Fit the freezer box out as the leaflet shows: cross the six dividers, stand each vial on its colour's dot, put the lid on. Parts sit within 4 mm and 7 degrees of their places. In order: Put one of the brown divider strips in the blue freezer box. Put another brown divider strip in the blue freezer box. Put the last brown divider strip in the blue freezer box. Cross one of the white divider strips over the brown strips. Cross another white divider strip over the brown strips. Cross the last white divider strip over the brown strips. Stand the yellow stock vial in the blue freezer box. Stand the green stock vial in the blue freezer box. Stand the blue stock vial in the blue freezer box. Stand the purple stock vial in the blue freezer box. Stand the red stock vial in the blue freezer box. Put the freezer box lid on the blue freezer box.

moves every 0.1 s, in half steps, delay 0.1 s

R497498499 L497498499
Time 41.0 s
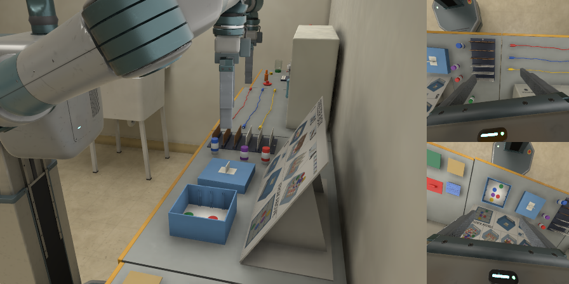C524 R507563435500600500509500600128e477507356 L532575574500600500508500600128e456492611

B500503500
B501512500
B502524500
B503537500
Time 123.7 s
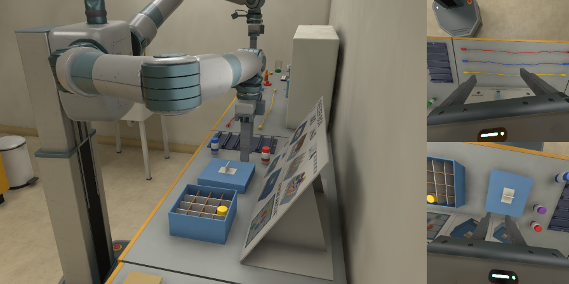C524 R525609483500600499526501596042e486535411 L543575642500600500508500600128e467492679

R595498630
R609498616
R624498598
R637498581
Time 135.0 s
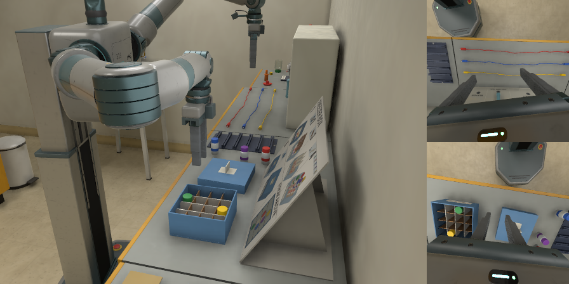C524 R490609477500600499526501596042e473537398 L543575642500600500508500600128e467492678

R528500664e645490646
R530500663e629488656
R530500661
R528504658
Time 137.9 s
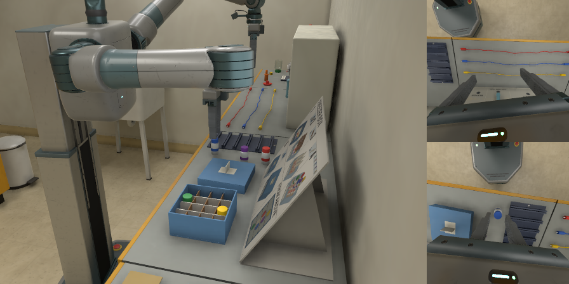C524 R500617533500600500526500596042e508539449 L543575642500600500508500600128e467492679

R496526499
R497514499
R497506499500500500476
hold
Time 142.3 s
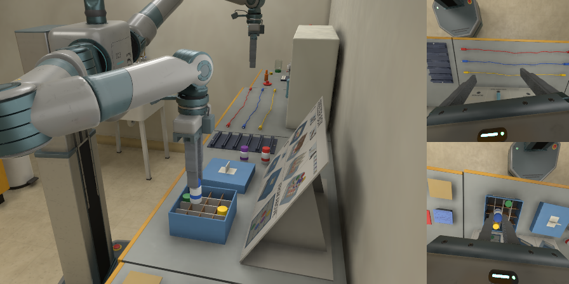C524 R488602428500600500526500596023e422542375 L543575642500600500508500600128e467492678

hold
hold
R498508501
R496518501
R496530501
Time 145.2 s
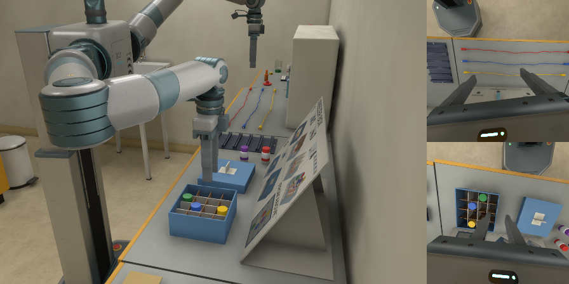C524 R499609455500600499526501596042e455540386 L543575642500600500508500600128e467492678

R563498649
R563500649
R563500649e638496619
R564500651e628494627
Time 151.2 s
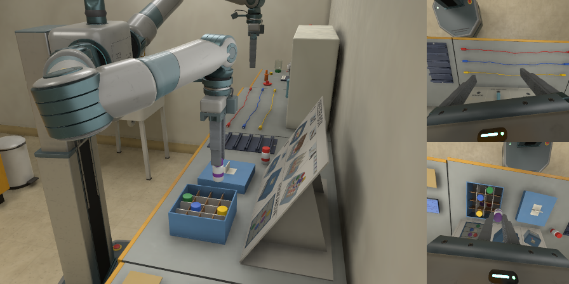C524 R500596438500600500526500597023e436539379 L543575642500600500508500600128e467492679

R473528425
R483526459
R491520480
hold
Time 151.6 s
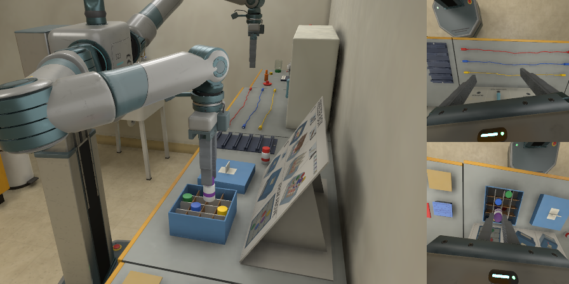C524 R496601426500600500526500597023e427542376 L543575642500600500508500600128e467492678

R497504499
hold
hold
hold
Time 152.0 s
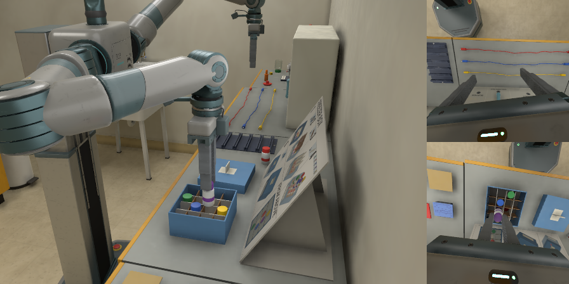C524 R496602425500600500526500597023e426542376 L543575642500600500508500600128e467492678

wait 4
R497498503
hold
hold
R499498503
hold
hold
hold
R498508501
R499518503
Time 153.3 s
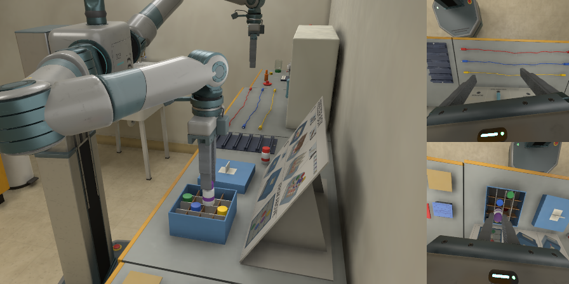C524 R496602426500600500526500597023e427542376 L543575642500600500508500600128e467492678

R499530503
R501536502
R500546500
R498554501
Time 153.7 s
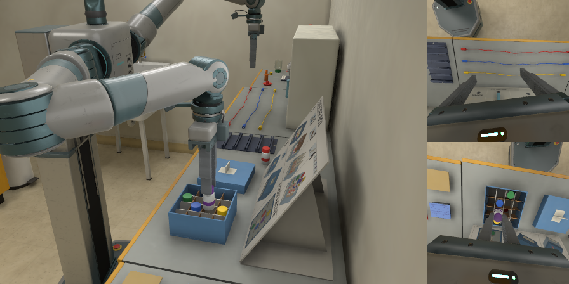C524 R496607426500600500526500597023e427543376 L543575642500600500508500600128e467492678

R498560501
R498558501
R498546501
R498530501
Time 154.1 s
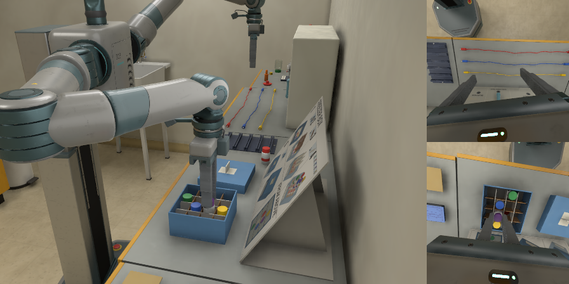C524 R496616426500600500526500597023e427546376 L543575642500600500508500600128e467492678

hold
hold
R498500501
hold
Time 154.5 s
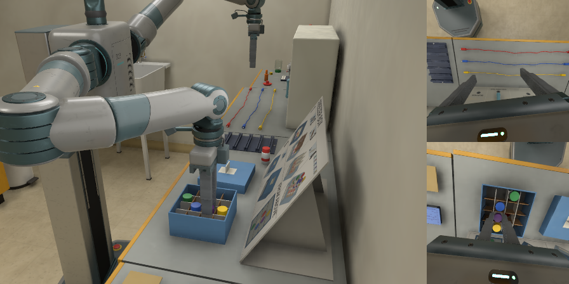C524 R496619426500600499526500597023e427546376 L543575642500600500508500600128e467492678

hold
R498500501500500500510
R498500501500500500509
hold
hold
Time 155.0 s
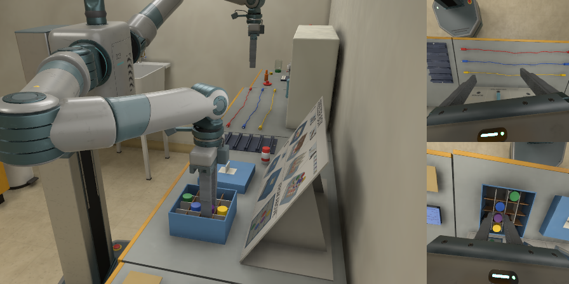C524 R496619426500600499526500597032e427546376 L543575642500600500508500600128e467492678

R498490501
R498476501
R501458508
R507446521500502500500
R522448550500512500500
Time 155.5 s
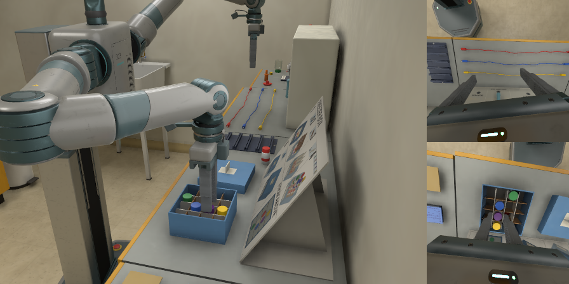C524 R497613428500600500527500596032e428545376 L543575642500600500508500600128e467492678

R539458586500530500500e596478525
R555472620500548500510
R567486642500562500500
R570492651500570500500
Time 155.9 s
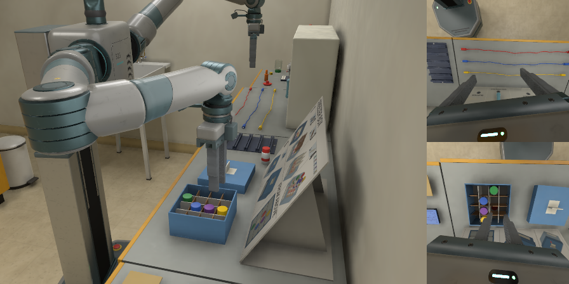C524 R504609443500600499546501589032e445542382 L543575642500600500508500600128e467492678

R572496655500576500500
R572498655501578497500e656492593
R572498657501578497500e649488602
R572500655501578497500e639488610
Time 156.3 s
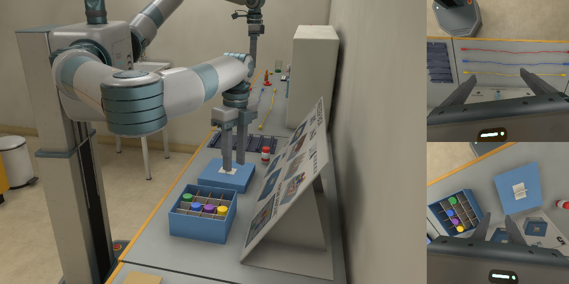C524 R516609467500600499578501562042e471541396 L543575642500600500508500600128e467492678

R574498654502578499500
R577498653501578497500
R583498651501578497500
R584500640501572497500
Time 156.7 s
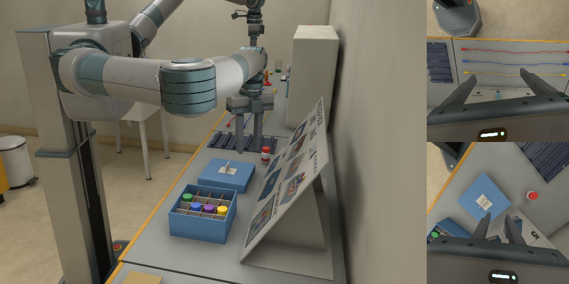C524 R528609492500600499597501524042e491539416 L543575642500600500508500600128e467492679

R585502625501564497500
R573512597501548497500
R556526567501532497500e541512575
R534534537
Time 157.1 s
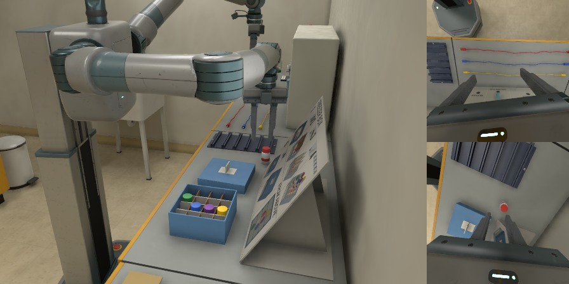C524 R540611510499600499600501494042e502540435 L543575643500600500508500600128e467492679

R518530515
R506520504501502497500
hold
hold
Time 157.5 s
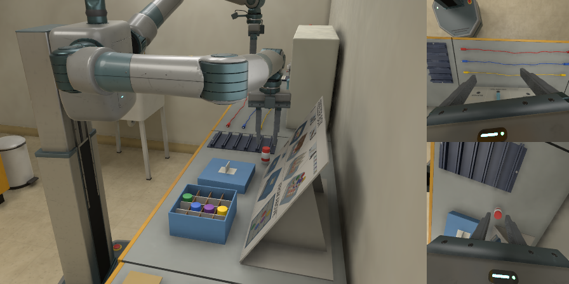C524 R542615513500600499600500491042e504542437 L543575642500600500508500600128e467491679

hold
hold
hold
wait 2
R498498494
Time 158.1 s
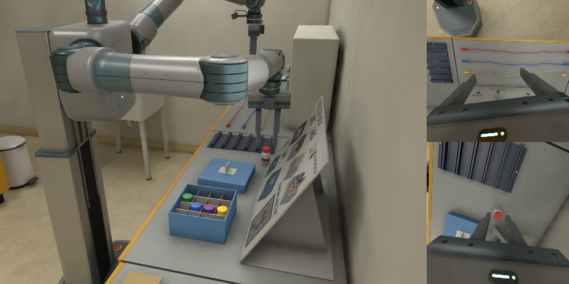C524 R542615513500600500600499491042e504542437 L543575642500600500508500600128e467492679

hold
hold
hold
hold
R497506497
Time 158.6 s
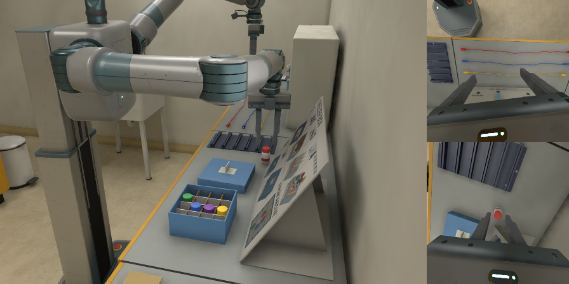C524 R543615512500600500600499491042e503542437 L543575642500600500508500600128e467492679

R499514496
R499524496
R499526496
R497522497
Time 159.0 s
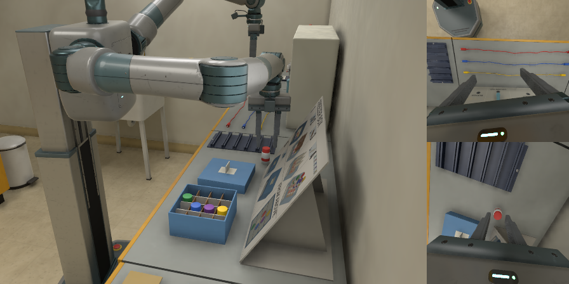C524 R543618512500600500600500491042e503544437 L543575642500600500508500600128e467492679

R497514499
hold
R497502499500500500476
hold
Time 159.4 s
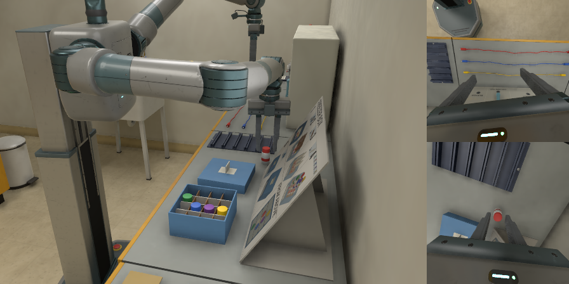C524 R543620512500600499600500491028e503545437 L543575642500600500508500600128e467492679

R497498499
hold
R497496499
R497484499502500499494
R497466499
R497432499
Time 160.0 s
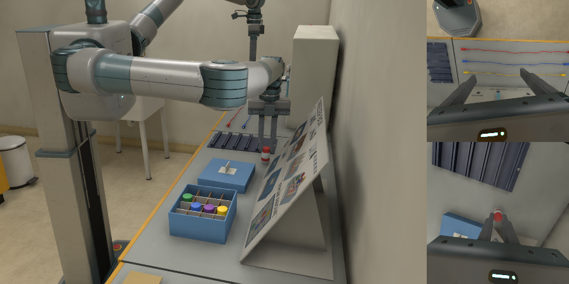C524 R543619512500600500600500491023e503544436 L543575642500600500508500600128e467492679

R496402495
R490390482
R477396466500502500500
R457420432498504501500
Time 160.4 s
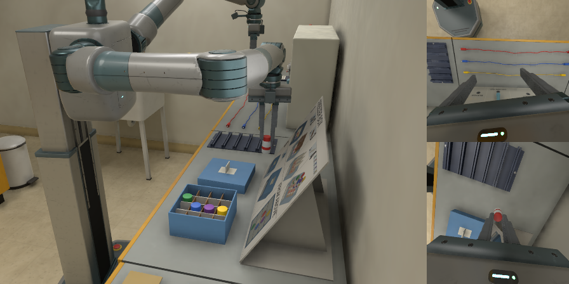C524 R542605511501600500600499491023e502536434 L543575642500600500508500600128e467492679

R439444399498506501500
R422468370501508502500e420484382
R414484354501510502500
R409494350501512502500
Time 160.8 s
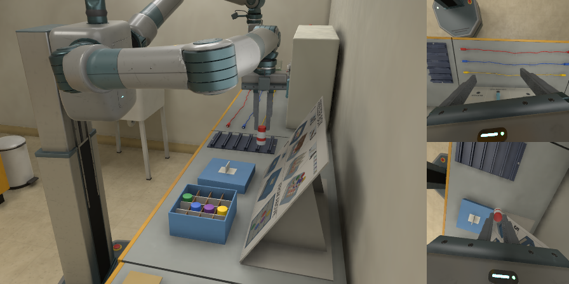C524 R533596495501600500599499488023e491532417 L543575642500600500508500600128e467492679

R408498348499512503500
R408500348499510503500
R408500348499510503500
R408500348499510503500e355516396
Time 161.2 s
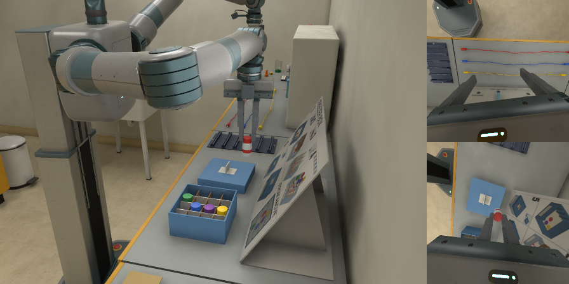C524 R520596471501600500598499482023e471535397 L543575642500600500508500600128e467492679

R409500350498510501500e348512407
R410504354500510500500
R416512364500508500500
R432522391498506501500
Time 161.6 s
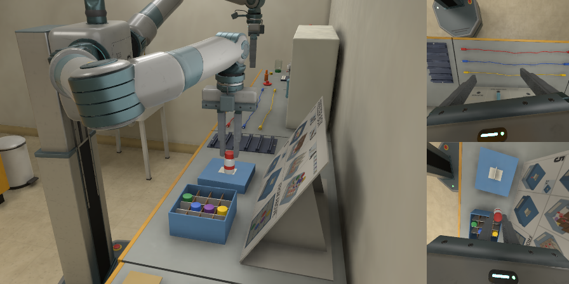C524 R506596447501600500597499476023e446537382 L543575642500600500508500600128e467492679

R450528420498504501500
R471528453
R486522477
hold
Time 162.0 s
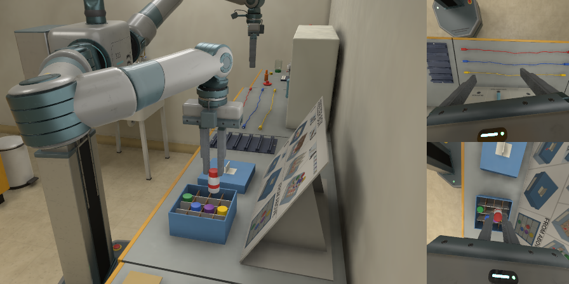C524 R498601434500600500597500474023e434541378 L543575642500600500508500600128e467492678

R497504499
hold
hold
hold
hold
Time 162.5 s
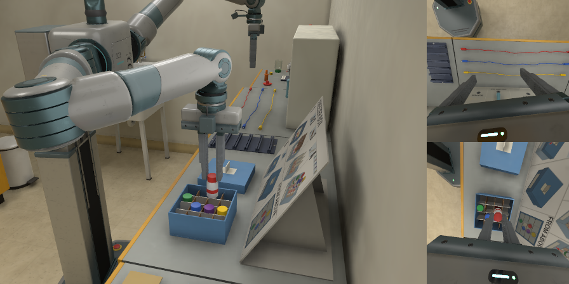C524 R498602434500600500597499474023e434541378 L543575642500600500508500600128e467492678

hold
hold
hold
R499498503
R499498504
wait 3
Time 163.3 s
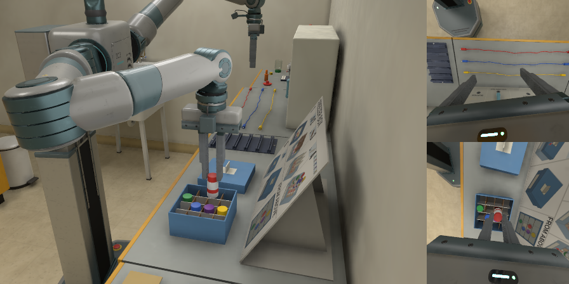C524 R498602434500600500597499474023e434541378 L543575642500600500508500600128e467492678

hold
R497508499
R497518499
R497530499
R499536498
R499546498
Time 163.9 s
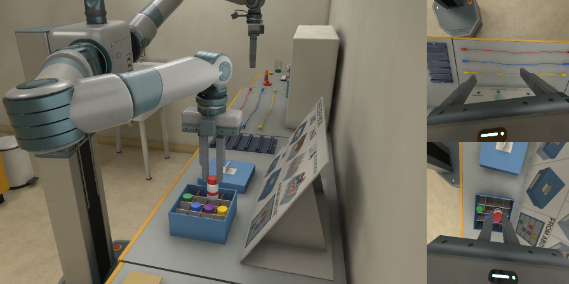C524 R498605434500600500597500474023e434542378 L543575642500600500508500600128e467492678

R498556501
R498560501
R498558501
R498544501
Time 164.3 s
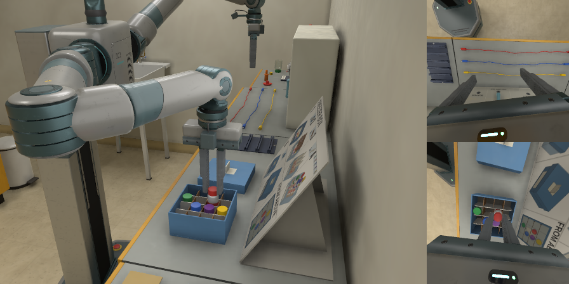C524 R498614434500600500597500474023e434545378 L543575642500600500508500600128e467492678

R498530501
hold
R498506501
hold
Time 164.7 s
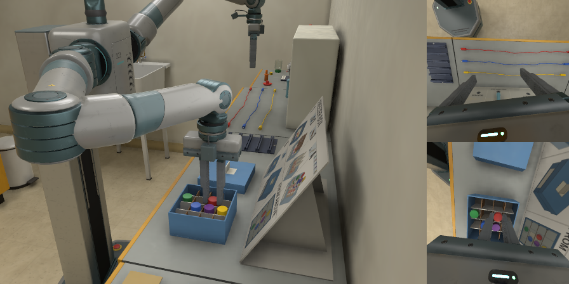C524 R498619434500600500597500474023e434546378 L543575642500600500508500600128e467492678

hold
hold
R498500501500500500510
R498500501500500500509
hold
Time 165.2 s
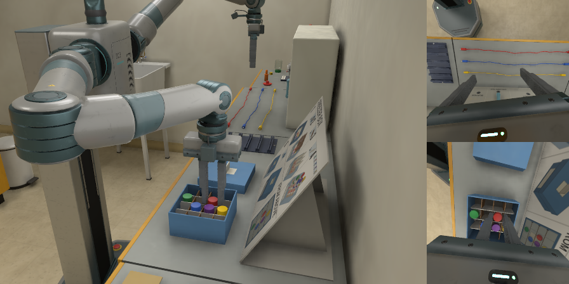C524 R498619434500600500597500474032e434547378 L543575642500600500508500600128e467492678

hold
R498496501
R498486501
R499472503e504486501 Le507500495
R501456510e512478504
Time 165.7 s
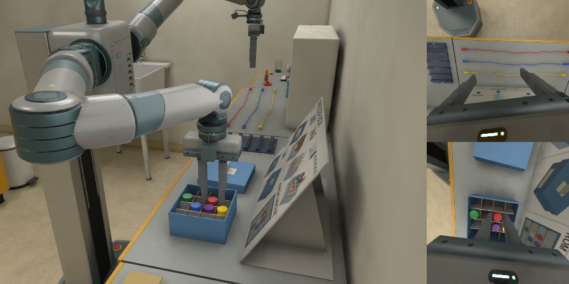C524 R499618434500600500597500474032e434546378 L543575642500600500508500600128e467492678

R502448525e524478507
R511450560500502500500e557478518
R519460595500504500492
R528474626
